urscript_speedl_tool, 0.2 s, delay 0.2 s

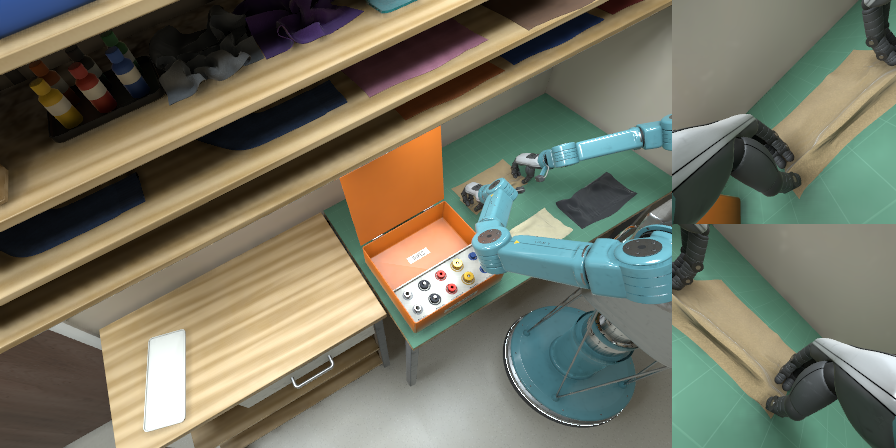R 499 1162 899, 0 100 0, -50 0 86, 20, tips 15 28 125, 21 63 125, 4 63 125. L 312 1162 797, 0 100 0, 48 0 -88, 17, tips 14 -28 125, 21 -60 125, 4 -60 125. Base. Camera 1178, -13 83 55, 99 16 0

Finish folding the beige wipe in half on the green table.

speedl(in_tool([0.000, -0.002, -0.001, 0.00, 0.00, 0.00]), a=5) # right
rq_move(221) # right
set_thumb([0.000, 0.000, 0.000]) # right
set_index([0.000, -0.018, 0.001]) # right
set_middle([0.000, -0.013, 0.000]) # right
speedl(in_tool([0.000, 0.000, 0.000, 0.00, 0.00, 0.00]), a=5) # left
rq_move(237) # left
set_thumb([0.000, 0.000, 0.000]) # left
set_index([0.000, 0.020, 0.002]) # left
set_middle([0.000, 0.021, 0.001]) # left
set_base([0.002, 0.000, 0.00])
